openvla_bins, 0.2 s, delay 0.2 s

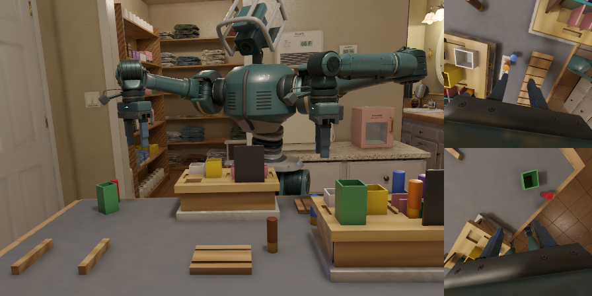R -252 -17 975, 5 98 19, -75 -9 66, 62. L 251 7 817, 4 98 19, 6 -19 98, 41. Base. Camera 365, -4 -98 -18

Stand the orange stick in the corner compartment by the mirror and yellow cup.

102 150 124 126 130 127 143 133 149 122 128 128 128 95 128 128 128
